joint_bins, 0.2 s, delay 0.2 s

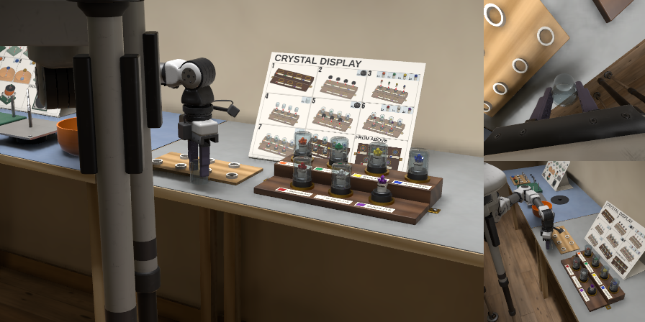R joints -18 83 92 139 96 94 120, 438 -250 848, 0 0 -100, -87 -49 0, 44. Torso joints 612. Base. Camera -1148 -323 1355, 96 -2 -29, -2 -100 0

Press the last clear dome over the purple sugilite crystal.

159 130 120 112 123 133 110 78 128 128 128 128
